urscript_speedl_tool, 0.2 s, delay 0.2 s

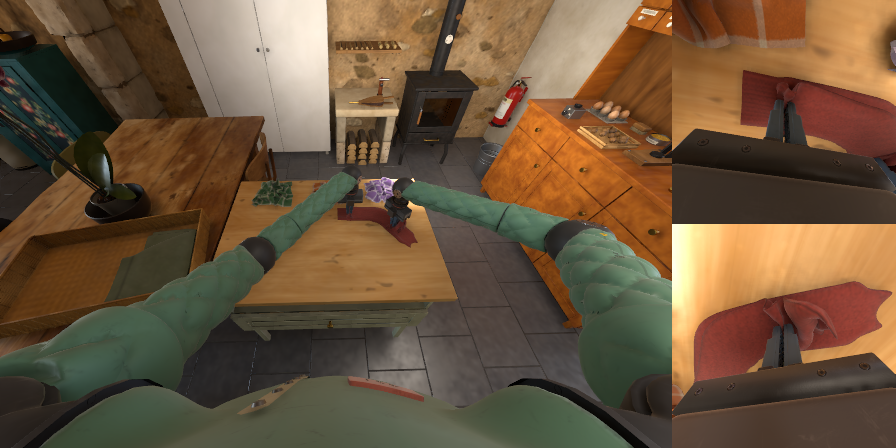R 260 809 671, 0 100 1, 58 1 -81, 3. L 62 808 748, 1 100 0, 100 -1 1, 4. Base. Head 0 50. Camera 1608, 0 77 64, 100 0 0

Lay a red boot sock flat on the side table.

speedl(in_tool([-0.007, 0.000, -0.002, 0.00, 0.00, 0.00]), a=5) # right
rq_move(255) # right
speedl(in_tool([-0.009, 0.000, -0.002, 0.00, 0.00, 0.00]), a=5) # left
rq_move(240) # left
set_base([0.000, 0.000, 0.00])
set_head([0.00, 0.00])
